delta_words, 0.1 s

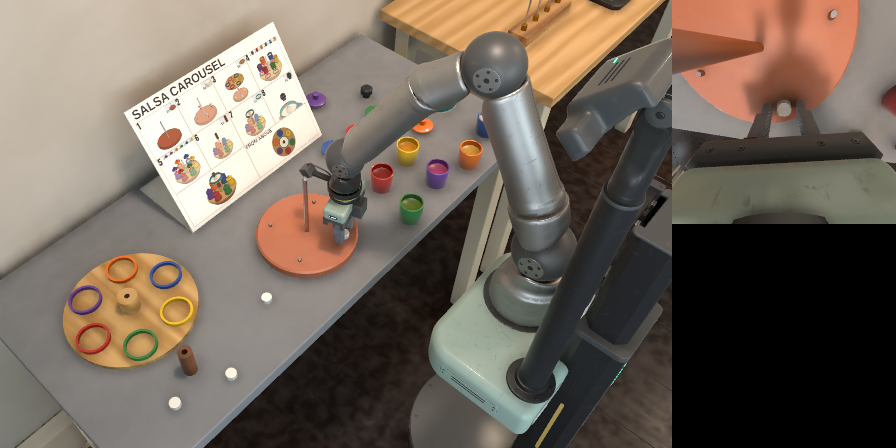R 22 1162 919, 0 100 0, 41 0 91, 35. Base. Camera 1203, 0 78 63, 100 0 0

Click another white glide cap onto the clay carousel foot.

R left 1 up 10 near 1 tipaway 0 B500500500
